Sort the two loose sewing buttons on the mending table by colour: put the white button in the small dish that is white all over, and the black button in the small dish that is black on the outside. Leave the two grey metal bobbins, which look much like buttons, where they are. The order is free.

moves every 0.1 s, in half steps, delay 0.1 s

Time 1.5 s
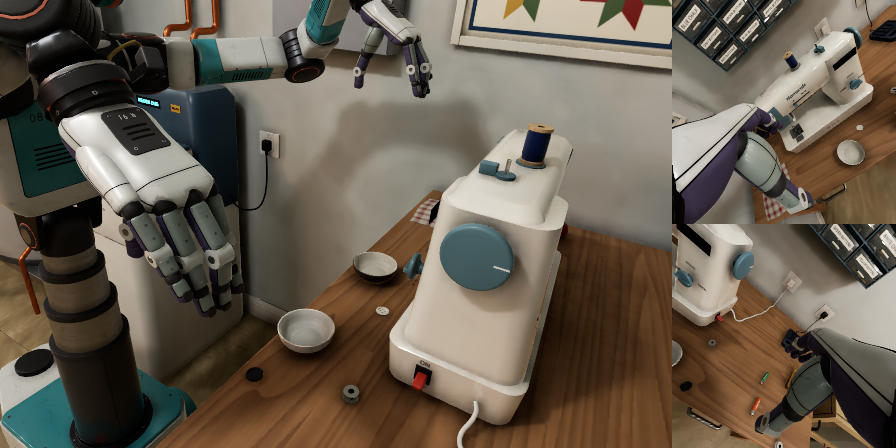C527 R470555330500600500586500449093t515490622i521603619m504605623r487605619l472601598e381546315 L525534446500600500414500551093t515510622i521397619m504395623r487394619l472398598e482534522

hold
Lm500501500
Li498500500m500515501r500508502l500502501
Li496500500m500539494r500536501l501519507
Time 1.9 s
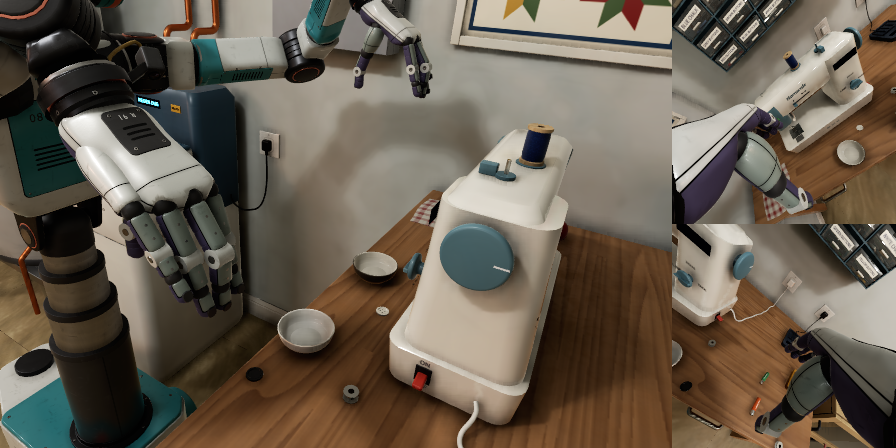C527 R470555330500600500586500449093t515490622i521603619m504605623r487605619l472601598e381546315 L525535446500600500414500551093t515510622i521397619m504396623r487395619l472399598e482534522

Li495500500m501557477r501558485l504543503
Lm502550466r503560464l509560482
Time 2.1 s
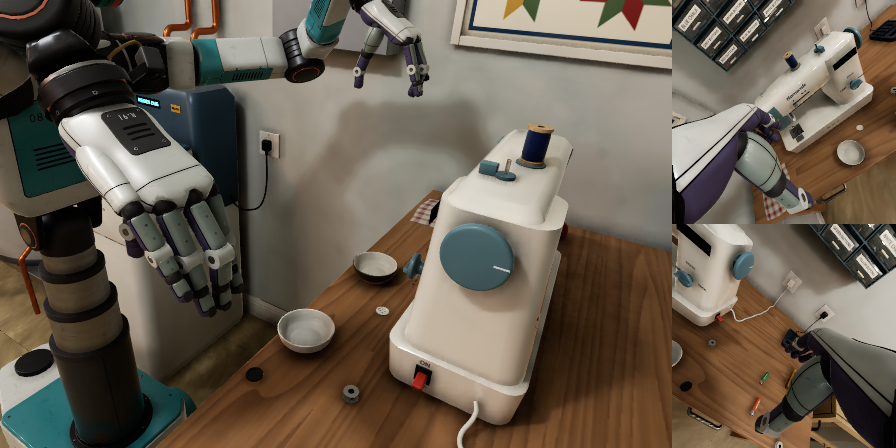C527 R470555330500600500586500449093t515490622i521603619m504605623r487605619l472601598e381546315 L525535446500600500414500551085t515510622i518397619m504423621r487418622l472410604e482534522

Lm502529471r504538462l509548467
Lr503515473
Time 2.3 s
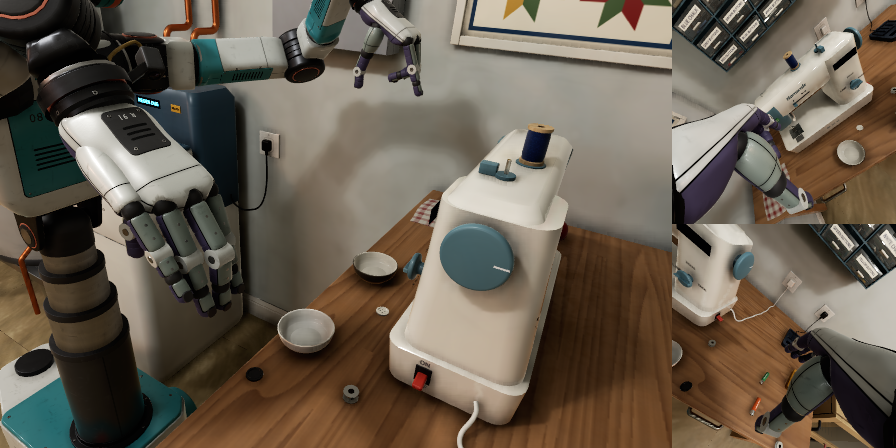C527 R470555330500600500586500449093t515490622i521603619m504605623r487605619l472601598e381546315 L525535446500600500414500551068t515510622i516397619m505458598r490461598l477453595e482534522

Lm501503494l502505487
Lr500501495l502502494
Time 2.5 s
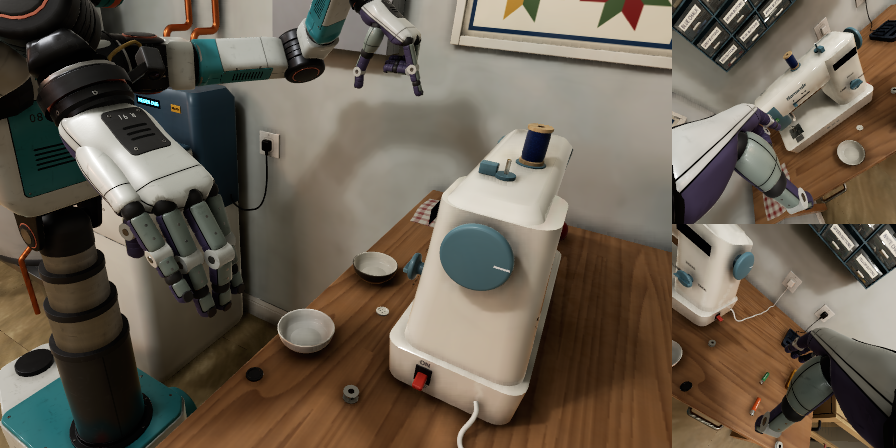C527 R470555330500600500586500449093t515490622i521603619m504605623r487605619l472601598e381546315 L525534446500600500414500551065t515510622i516397619m506463589r491468582l481467575e482534522

L498508494500498500500t500496500i500503501r500501497l501501497
L498522484500492500500t500492500i499506502
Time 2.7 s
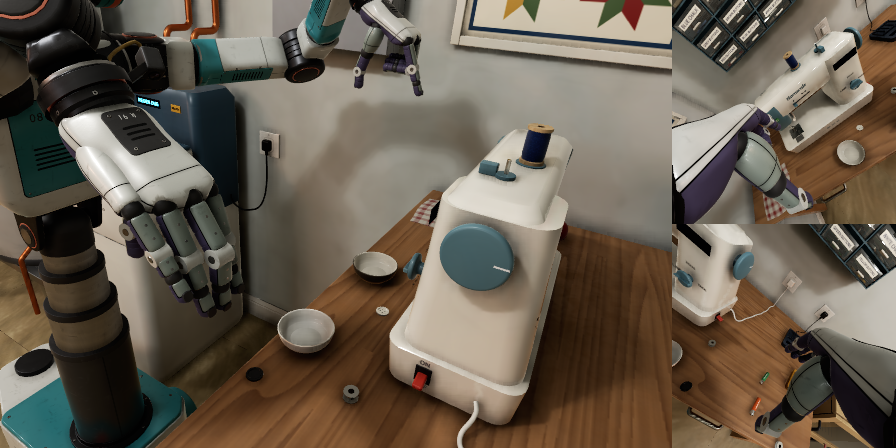C527 R470555330500600500586500449093t515490622i521603619m504605623r487605619l472601598e381546315 L525534446500600500414500551065t515510622i516397619m507463588r491468580l481467573e482534522

L499536474500486500500t500490500i499509503
R498498501 L499548467500484500500t500490499i499510502
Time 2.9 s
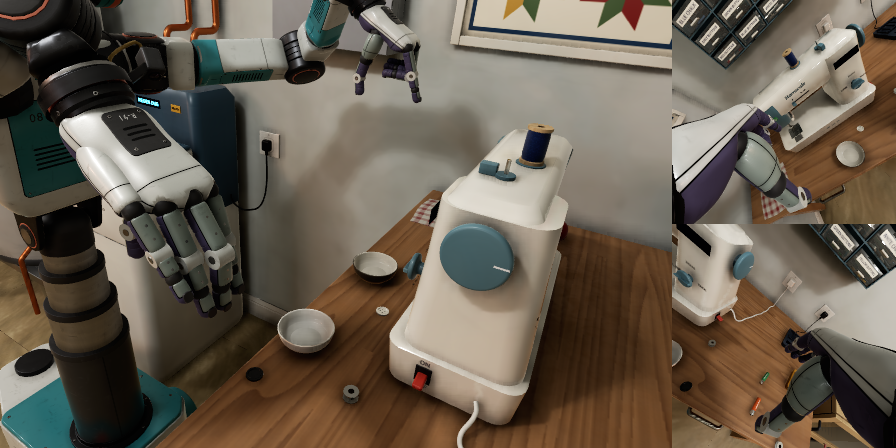C527 R470555330500600500586500449093t515490622i521603619m504605623r487605619l472601598e381546315 L525538444500600500412500547057t515504622i515401620m507463587r491469579l481468571e482535521

R498498501 L496554463500482500500t500490496i500510497
L497556461500482500500t500489489i500510491
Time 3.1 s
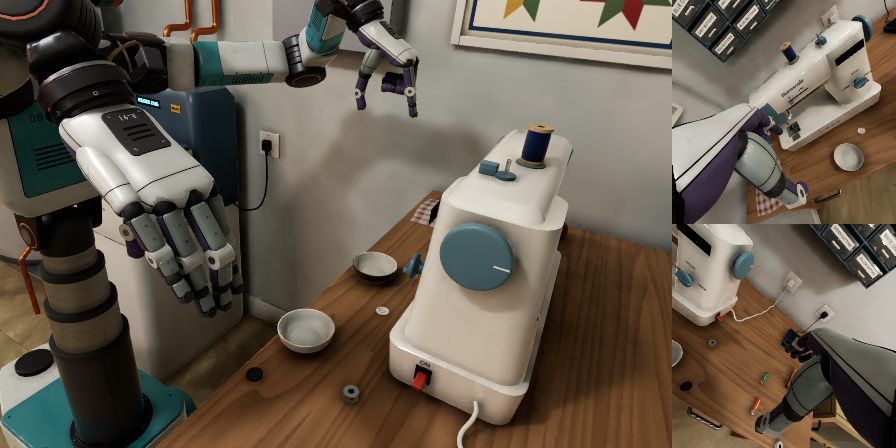C527 R470555330500600500586500449093t515490622i521603619m504605623r487605619l472601598e381546315 L525544440500600500409500541047t515498622i515408621m507463587r491469578l481468571e483537520

L497554461500482500500t500490487i501510486
L497554461500480500500t501490489i501510487
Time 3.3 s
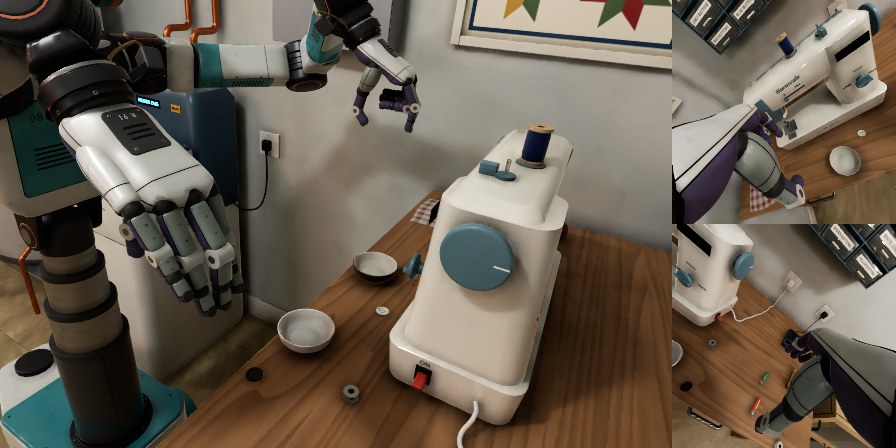C527 R470555330500600500586500449093t515490622i521603619m504605623r487605619l472601598e381546315 L525550435500600500406500535036t515490615i515415616m507463587r491469578l481468571e484539517

L498554462500480500500t501491493i501510492
L498556462500482500500t501491495i501509497
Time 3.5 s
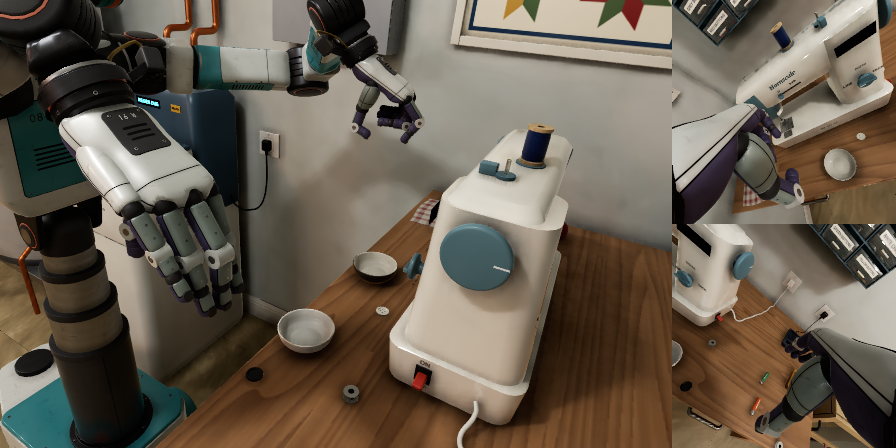C527 R470555330500600500586500449093t515490622i521603619m504605623r487605619l472601598e381546315 L524556431500600500404500527026t516484608i516421607m507463587r491469578l481468571e486541513

L497556461499482498500t501495497i501502499
L497554461499480498500t501496499i501503500e511518463
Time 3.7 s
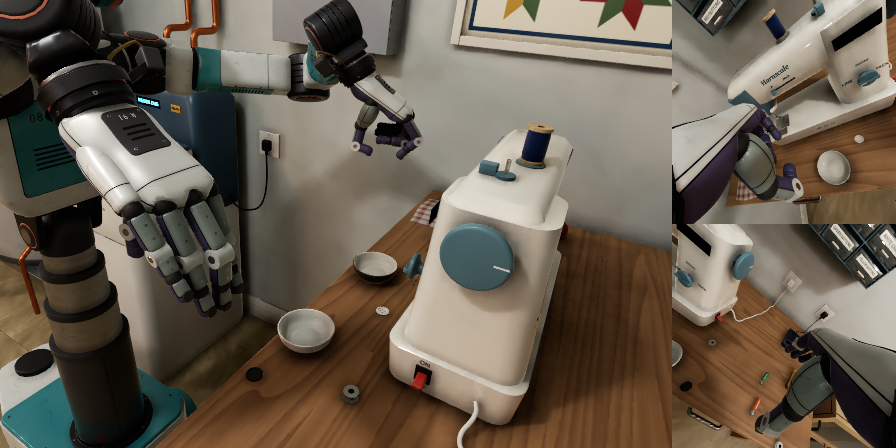C527 R470555330500600500586500449093t515490622i521603619m504605623r487605619l472601598e381546315 L524563426500600500402500520018t517479605i517427606m507463587r491469578l481468571e487544509

L498554462502480499500i500504499m500500499r500500499
L498554462502482499500t500492498i501511496m500502496r500501496l501500497
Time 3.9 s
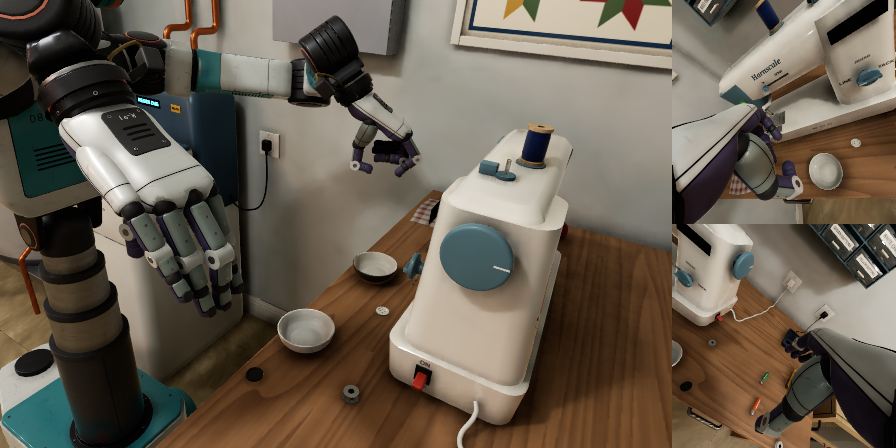C527 R470555330500600500586500449093t515490622i521603619m504605623r487605619l472601598e381546315 L524569422500600500401500512016t517477604i517427605m507463587r491469578l481468571e488546505

L497556461500482500500t500500499i500501500m499500500r500500499l501500500
L498554462500482500500t500494498i501505498m500501498r500500498l501500499
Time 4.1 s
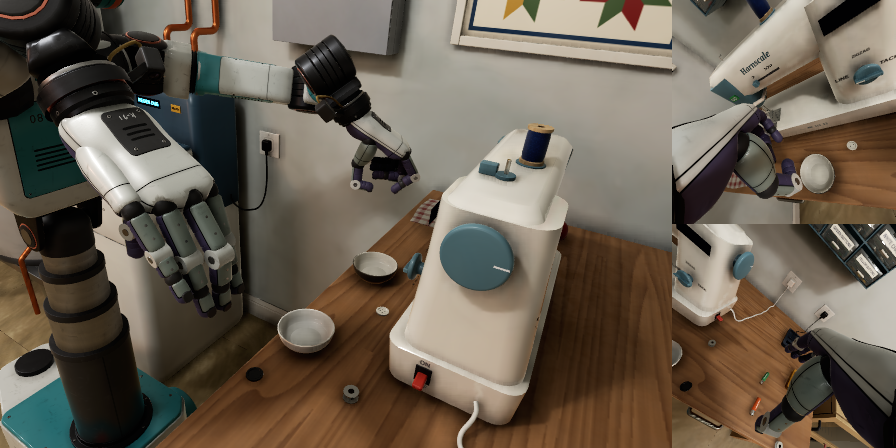C527 R470555330500600500586500449093t515490622i521603619m504605623r487605619l472601598e381546315 L524574419500600500400500507012t517475604i518431604m507464586r491469577l481468570e489549500

L498556462500482500500t500503501i499496502m500499502r500499501l500500502
L498556462500480500500r500500501
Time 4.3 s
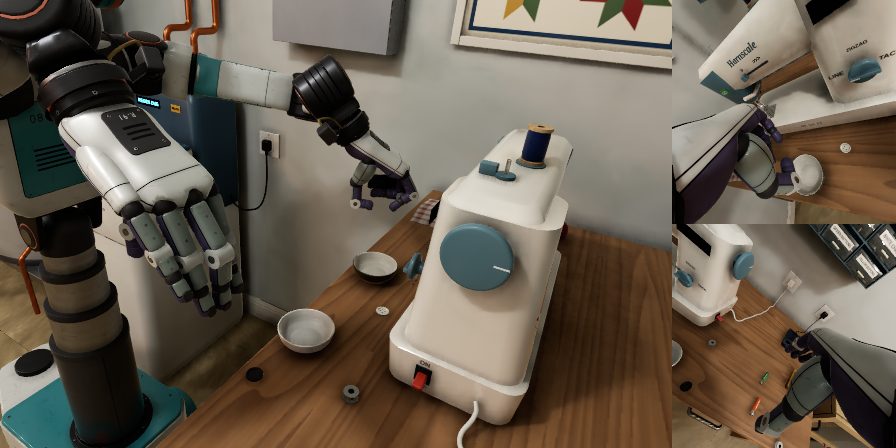C527 R470555330500600500586500449093t515490622i521603619m504605623r487605619l472601598e381546315 L524581413500600500400500498008t517472603i518434604m506464585r492469577l482468569e490552495

L499558464500480500500
L502556464499482498500e498522455
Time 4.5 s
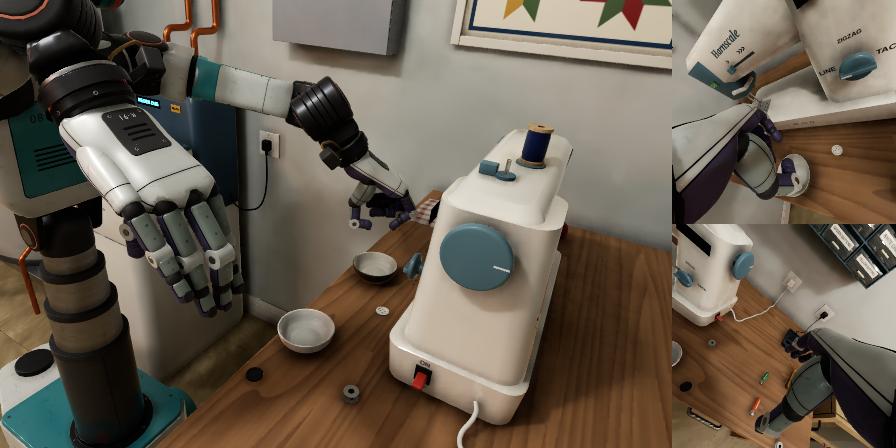C527 R470555330500600500586500449093t515490622i521603619m504605623r487605619l472601598e381546315 L524588409500600500400500490013t517475604i517430605m506464587r492469578l481468570e490555489

L504556468499482498500i500499500
R500500500 L505558469500482500500
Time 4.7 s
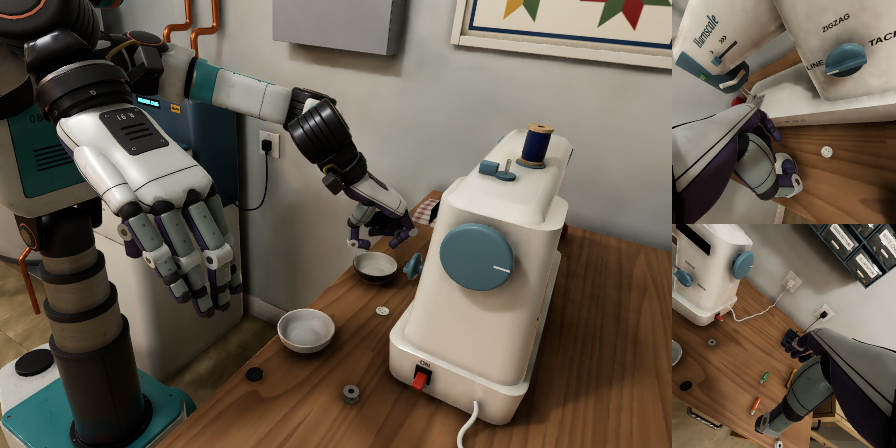C527 R469555330500600500586500449093t515490622i521603619m504605623r487605619l472601598e381546315 L524595405500600500401500483014t517476604i517430605m506464587r492469578l481468571e490558484

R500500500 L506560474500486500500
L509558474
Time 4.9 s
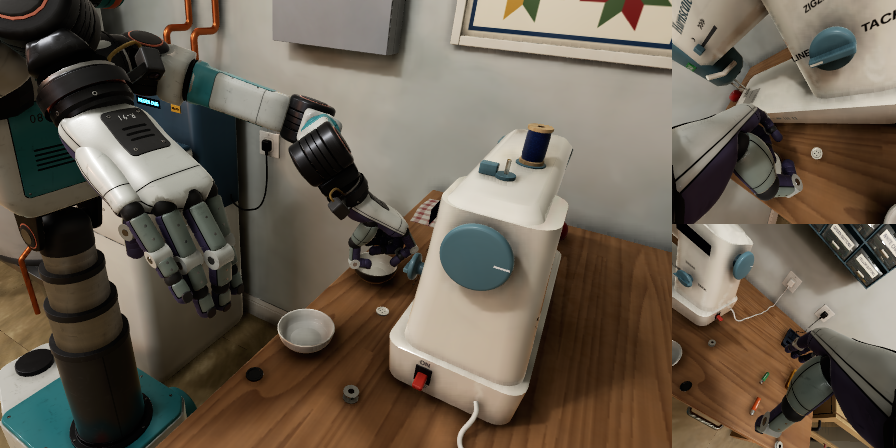C527 R470555330500600500586500449093t515490622i521603619m504605623r487605619l472601598e381546315 L525602401500600500403500477014t517476604i517429605m506464587r492469578l481468571e489561478

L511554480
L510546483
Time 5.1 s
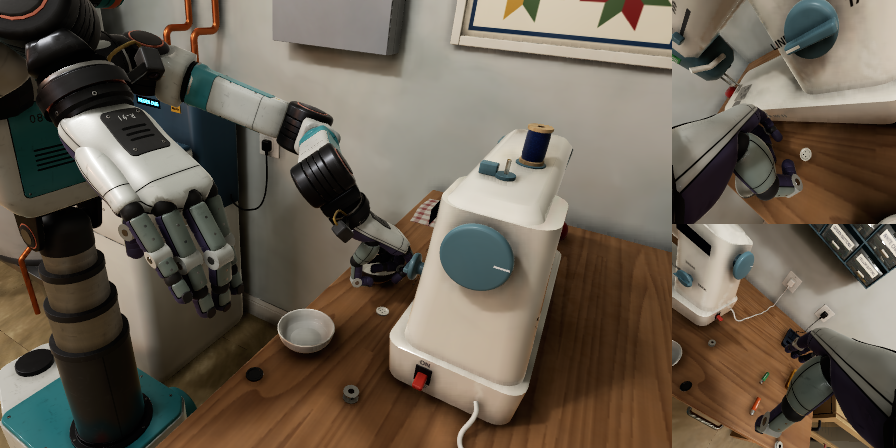C527 R470555330500600500586500449093t515490622i521603619m504605623r487605619l472601598e381546315 L526608399500600500403500475014t517476604i517429605m506464587r492469578l481468571e488564475

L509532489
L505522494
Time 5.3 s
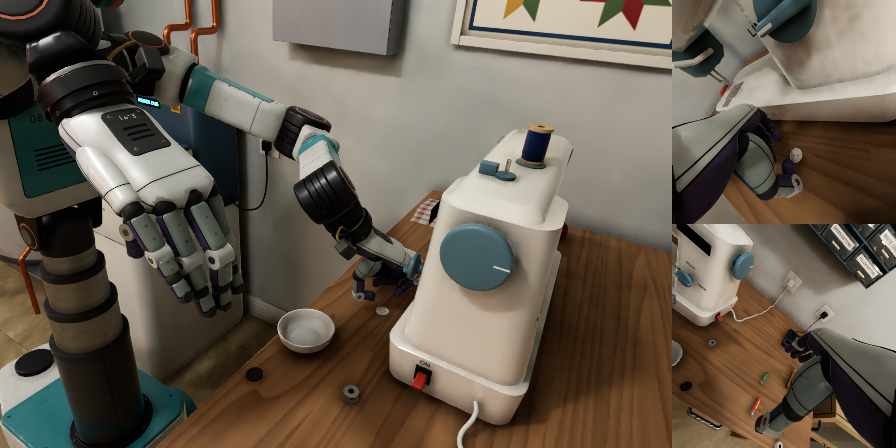C527 R470555330500600500586500449093t515490622i521603619m504605623r487605619l472601598e381546315 L527613397500600500403500476014t517476604i517429605m506464587r492469578l481468571e487567473

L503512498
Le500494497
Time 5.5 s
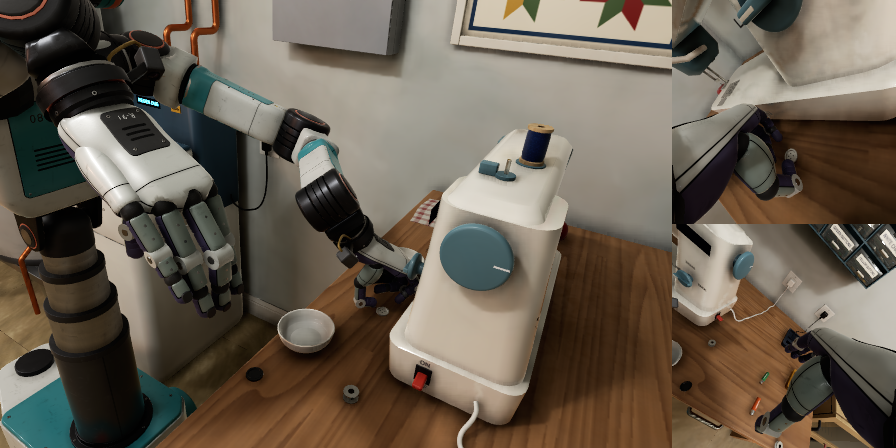C527 R470555330500600500586500449093t515490622i521603619m504605623r487605619l472601598e381546315 L528615397500600500403500476014t517476604i517429605m506464587r492469578l481468571e486568472

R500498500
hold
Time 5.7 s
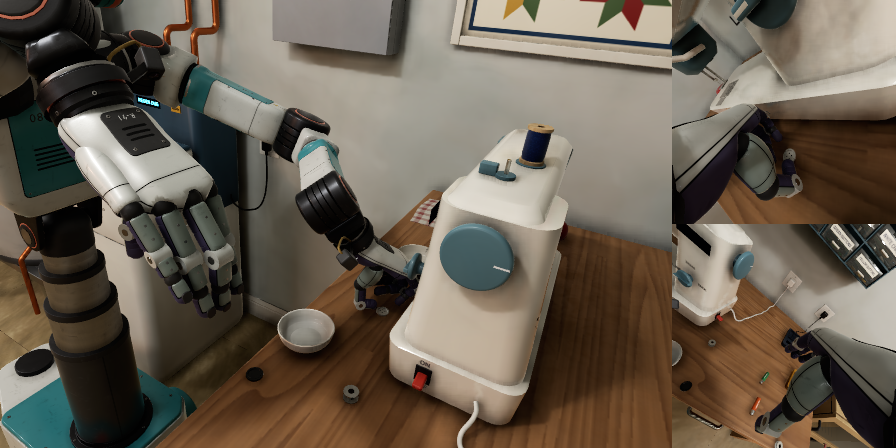C527 R470555330500600500586500449093t515490622i521603619m504605623r487605619l472601598e381546315 L528615396500600500403500476014t517476604i517429605m506464587r492469578l481468571e486567472

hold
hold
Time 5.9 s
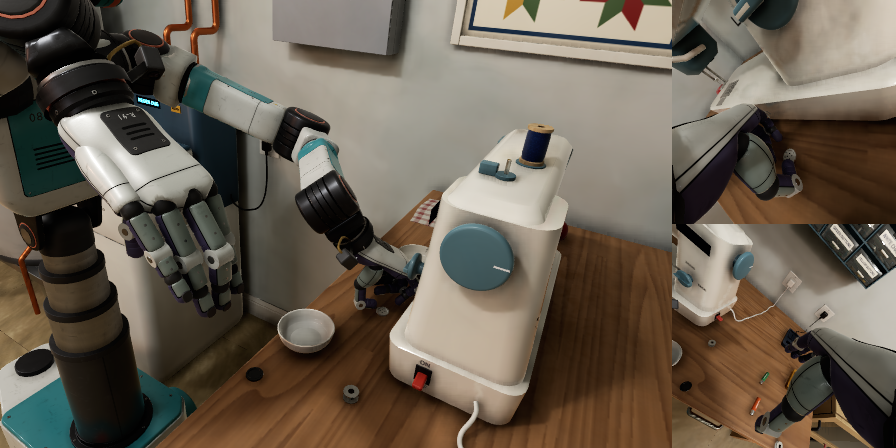C527 R470555330500600500586500449093t515490622i521603619m504605623r487605619l472601598e381546315 L528615396500600500403500476014t517476604i517429605m506464587r492469578l481468571e486567472

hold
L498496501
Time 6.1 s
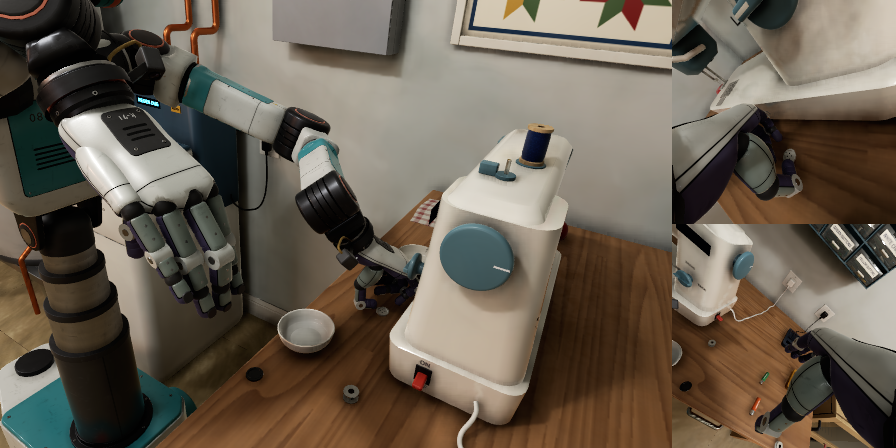C527 R470555330500600500586500449093t515490622i521603619m504605623r487605619l472601598e381546315 L528615396500600500403500476014t517476604i517429605m506464587r492469578l481468571e486567472

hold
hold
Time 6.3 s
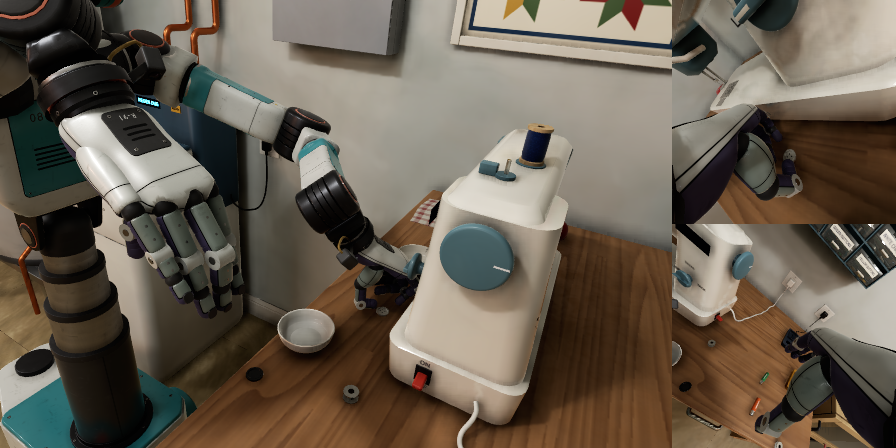C527 R470555330500600500586500449093t515490622i521603619m504605623r487605619l472601598e381546315 L528615396500600500403500476014t517476604i517429605m506464587r492469578l481468571e486567472

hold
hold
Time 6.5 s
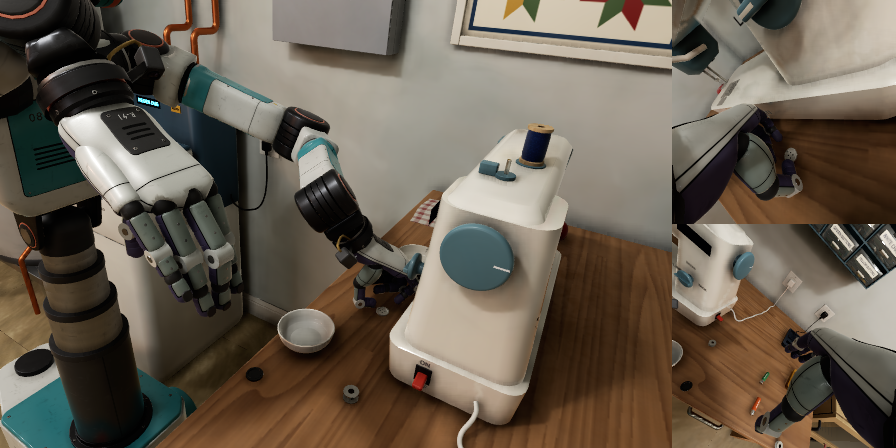C527 R469554330500600500586500449093t515490622i521603619m504605623r487605619l472601598e381546315 L527615397500600500403500476014t517476604i517429605m506464587r492469578l481468571e486567472

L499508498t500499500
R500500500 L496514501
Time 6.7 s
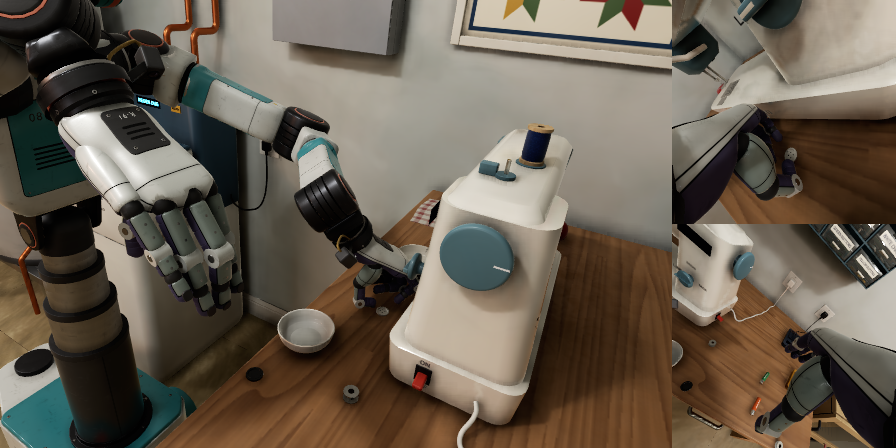C527 R470555330500600500586500449093t515490622i521603619m504605623r487605619l472601598e381546315 L527615397500600500403500476014t517476604i517429605m506464587r492469578l481468571e486567472

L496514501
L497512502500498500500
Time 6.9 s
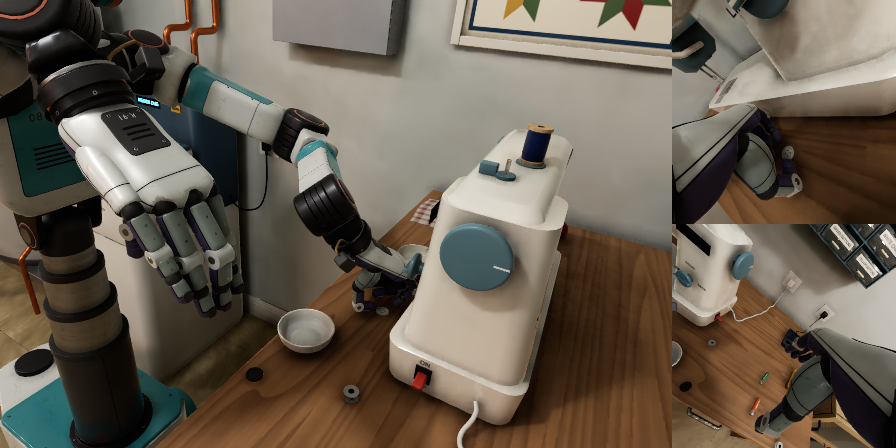C527 R470555330500600500586500449093t515490622i521603619m504605623r487605619l472601598e381546315 L527617397500600500403500476013t517475604i517429605m506464587r492469578l481468571e486568472

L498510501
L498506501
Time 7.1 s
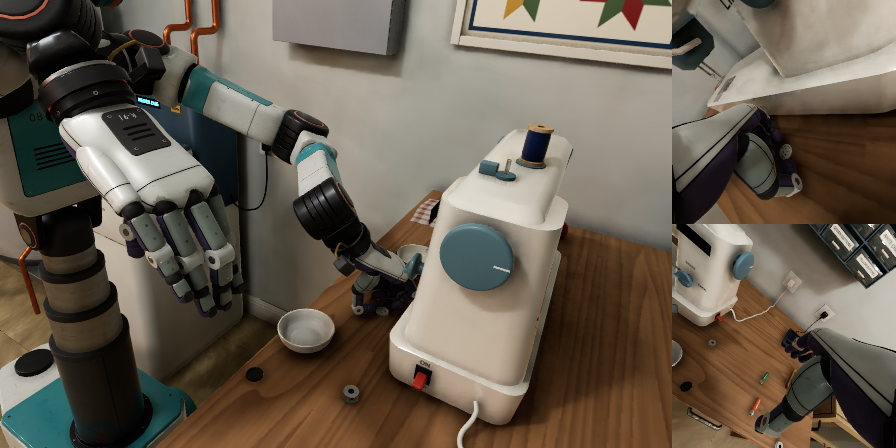C527 R470555330500600500586500449093t515490622i521603619m504605623r487605619l472601598e381546315 L527618397500600500403500475013t517475604i517429605m506464587r492469578l481468571e486569472

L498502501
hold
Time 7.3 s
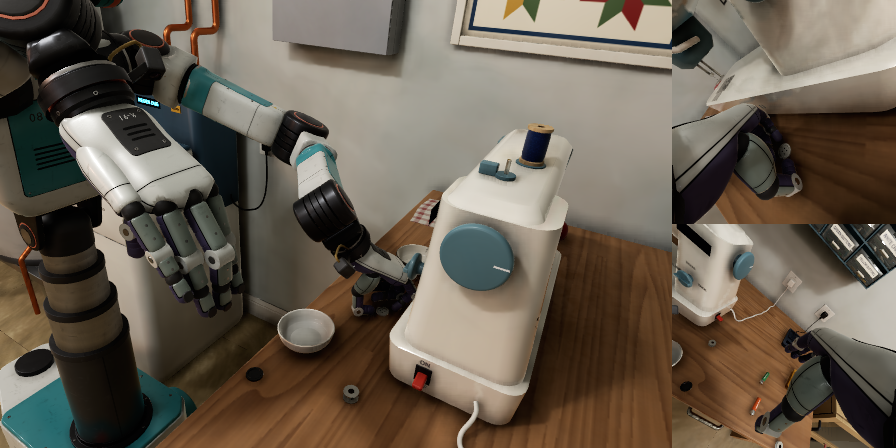C527 R470555330500600500586500449093t515490622i521603619m504605623r487605619l472601598e381546315 L527619397500600500403500475013t517475604i517429605m506464587r492469578l481468571e486569472

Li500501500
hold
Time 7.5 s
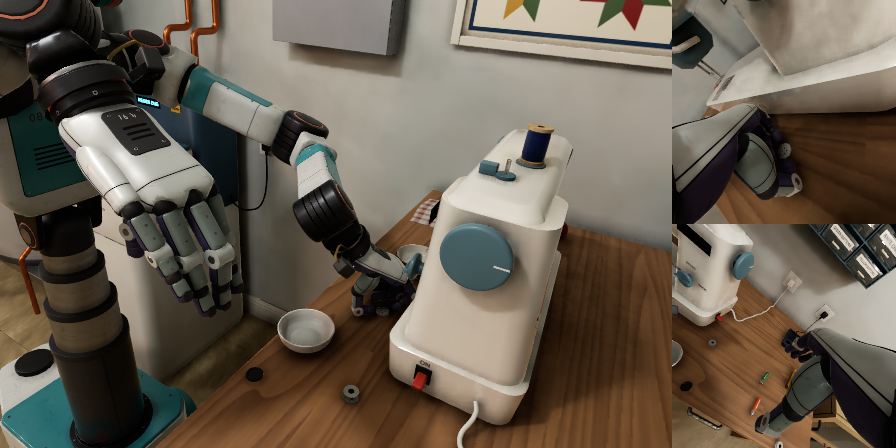C527 R470555330500600500586500449093t515490622i521603619m504605623r487605619l472601598e381546315 L527619397500600500403500475013t517475604i517429605m506464587r492469578l481468571e486569472

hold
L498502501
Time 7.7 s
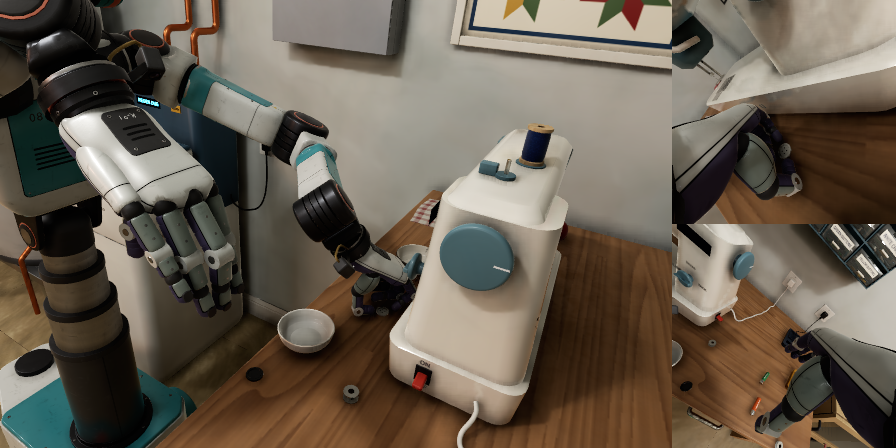C527 R470555330500600500586500449093t515490622i521603619m504605623r487605619l472601598e381546315 L527619397500600500403500475013t517475604i517430605m506464587r492469578l481468571e485569472

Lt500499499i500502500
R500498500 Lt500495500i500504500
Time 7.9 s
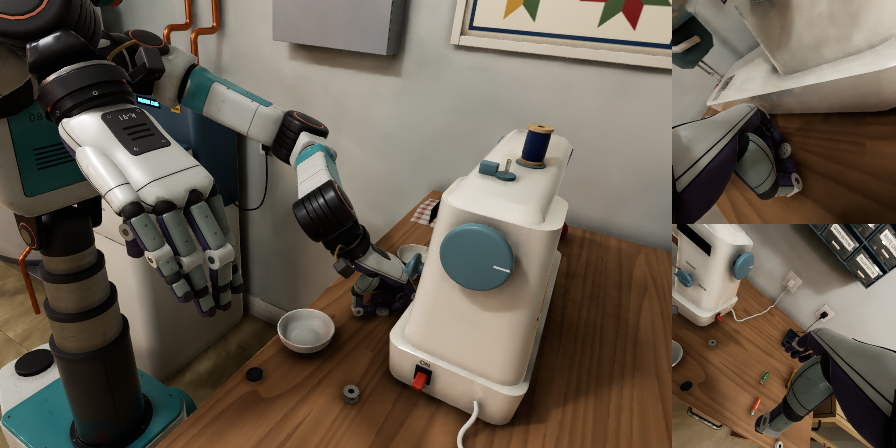C527 R470555330500600500586500449093t515490622i521603619m504605623r487605619l472601598e381546315 L527619397500600500403500475013t517475604i517430605m506464587r492469578l481468571e486569472

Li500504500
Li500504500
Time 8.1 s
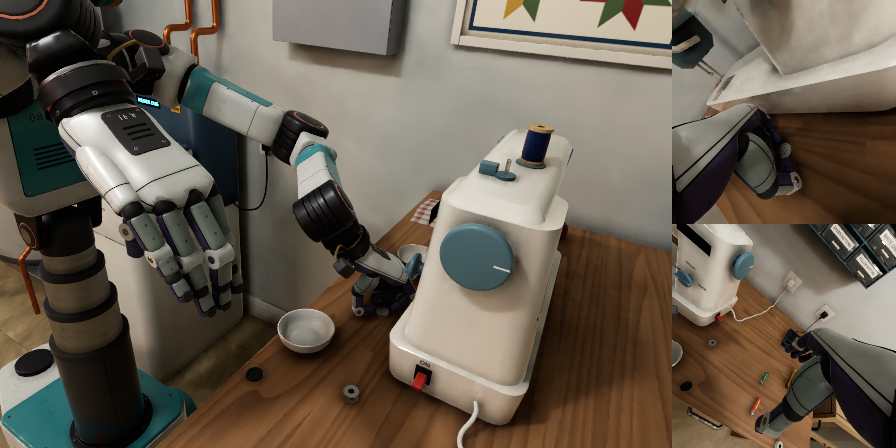C527 R470555330500600500586500449093t515490622i521603619m504605623r487605619l472601598e381546315 L527619397500600500403500475009t517472604i518432605m506464587r492469578l481468571e485569472

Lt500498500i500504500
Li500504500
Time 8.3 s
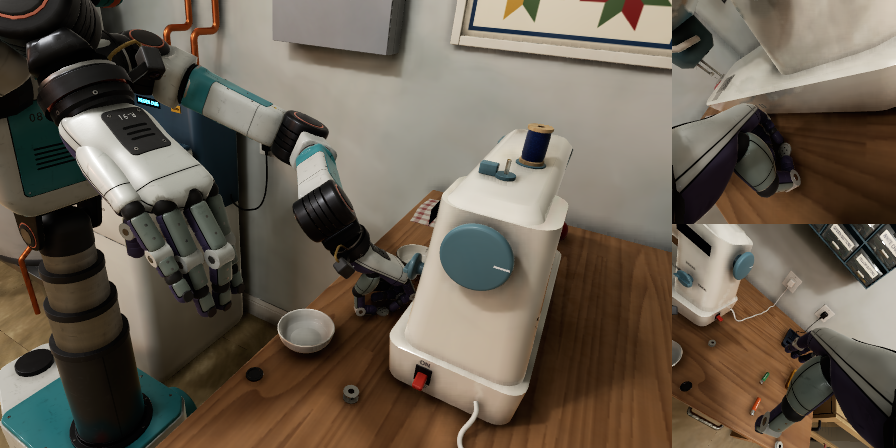C527 R470555330500600500586500449093t515490622i521603619m504605623r487605619l472601598e381546315 L527619397500600500403500475006t517470604i518434605m506464587r492469578l481468571e485569472

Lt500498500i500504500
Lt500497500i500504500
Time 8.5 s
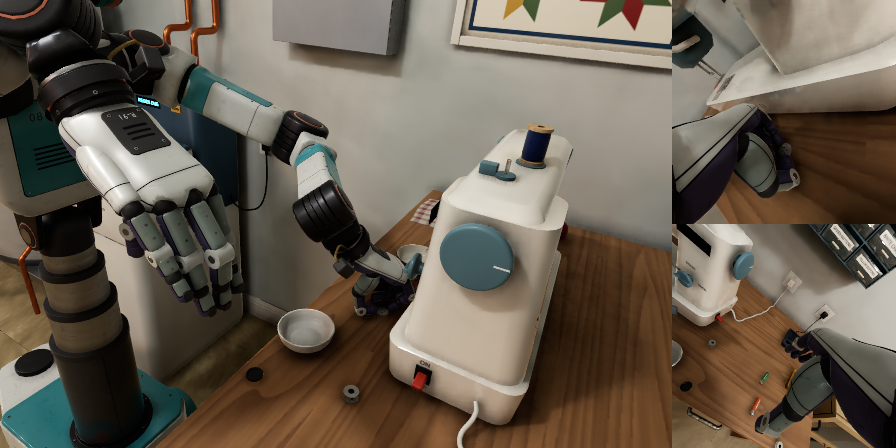C527 R470555330500600500586500449093t515490622i521603619m504605623r487605619l472601598e381546315 L527619397500600500403500475004t517469604i518436604m506464587r492469578l481468571e485569472

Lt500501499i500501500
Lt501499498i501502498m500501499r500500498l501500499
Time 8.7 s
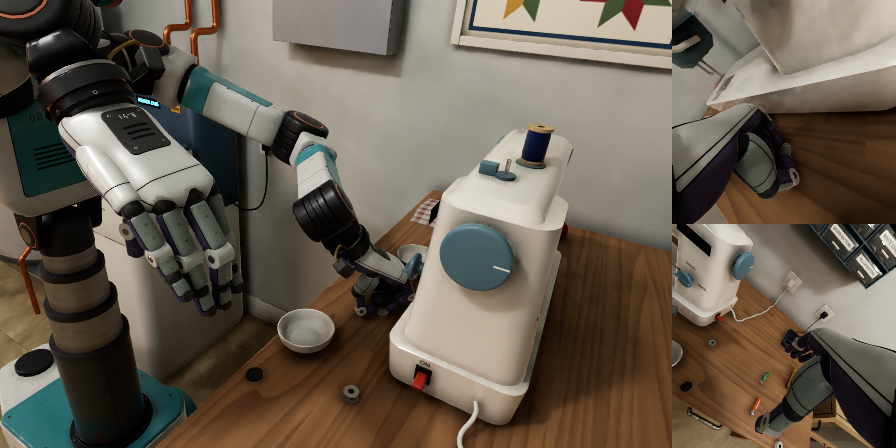C527 R470555330500600500586500449093t515490622i521603619m504605623r487605619l472601598e381546315 L527619397500600500403500475003t517468605i518437605m506464587r492469578l481468571e485569472

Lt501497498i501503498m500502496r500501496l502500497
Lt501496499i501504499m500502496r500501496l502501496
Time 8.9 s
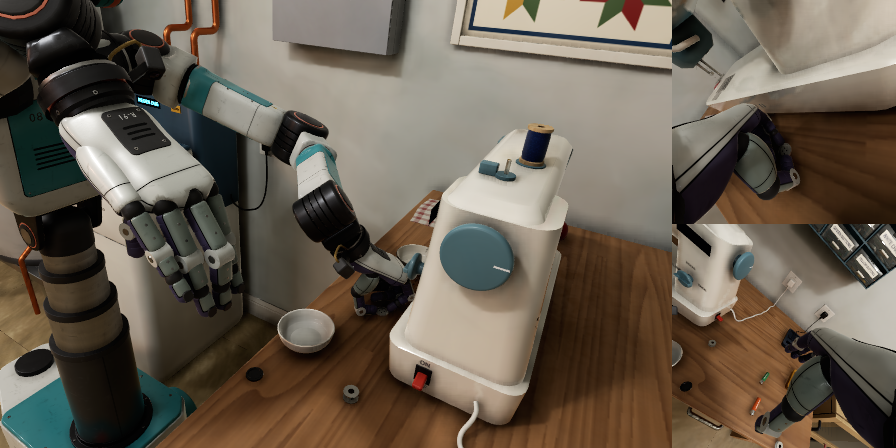C527 R470555330500600500586500449093t515490622i521603619m504605623r487605619l472601598e381546315 L527619397500600500403500475003t518469603i519438604m506464586r492469577l482468570e485569472

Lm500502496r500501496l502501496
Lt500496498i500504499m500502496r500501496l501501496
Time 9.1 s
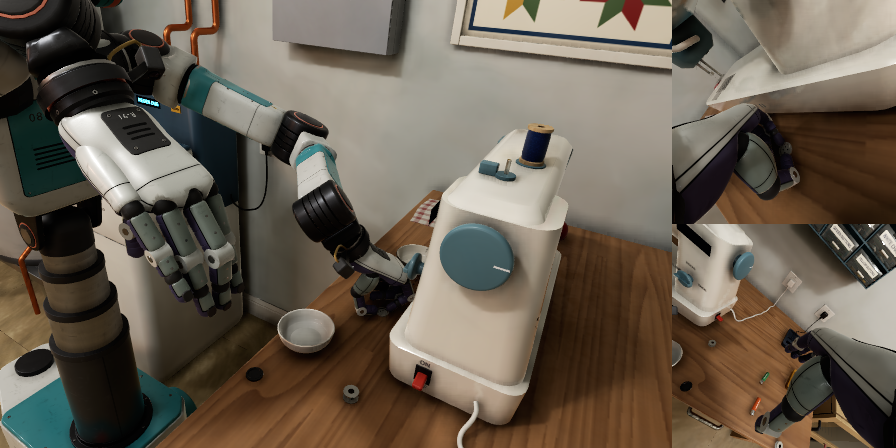C527 R470555330500600500586500449093t515490622i521603619m504605623r487605619l472601598e381546315 L527619397500600500403500475001t518468604i519439604m507466583r492470575l482469567e485569472

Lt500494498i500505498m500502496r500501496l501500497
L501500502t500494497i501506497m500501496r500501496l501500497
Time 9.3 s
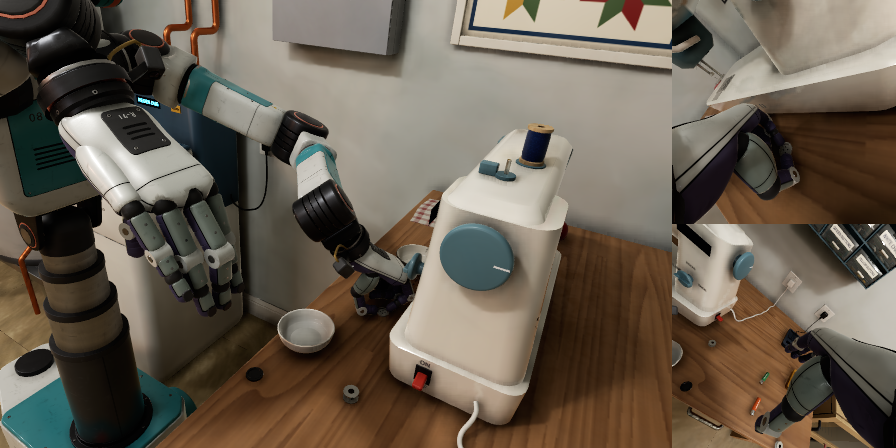C527 R470555330500600500586500449093t515490622i521603619m504605623r487605619l472601598e381546315 L527619397500600500403500475000t518468604i519439604m507466582r492470573l483469565e485569472

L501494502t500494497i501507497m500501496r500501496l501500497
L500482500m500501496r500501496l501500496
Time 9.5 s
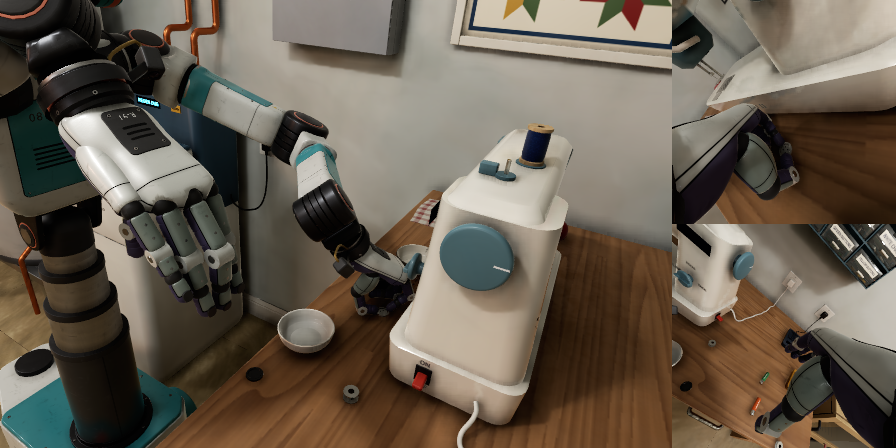C527 R470555330500600500586500449093t515490622i521603619m504605623r487605619l472601598e381546315 L527619397500600500403500475000t518467604i519438604m507467578r492471571l483469563e485569472

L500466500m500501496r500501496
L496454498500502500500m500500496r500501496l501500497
